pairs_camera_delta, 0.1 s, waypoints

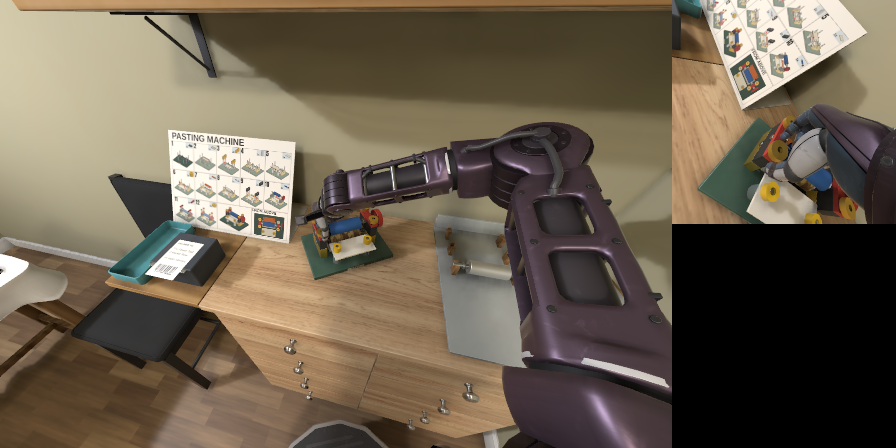R -37 18 582, -1 74 68, -35 -63 69, 23, tips 13 15 104, 13 64 106, 5 36 63, -9 33 55, -18 33 50. Base. Camera 524, 0 -73 -68

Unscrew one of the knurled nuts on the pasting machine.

position x=+0 y=+3 z=+3 rotation rx=+0.0 ry=+0.2 rz=+0.4 grip=+1 thumb thumb_x=+0 thumb_y=+0 thumb_z=+0 index index_x=+0 index_y=+0 index_z=+0 middle middle_x=+0 middle_y=+0 middle_z=+0 ring ring_x=+0 ring_y=+0 ring_z=+0 little little_x=+0 little_y=+0 little_z=+0 | base forward=+0 left=-1 turn_left=+0.1
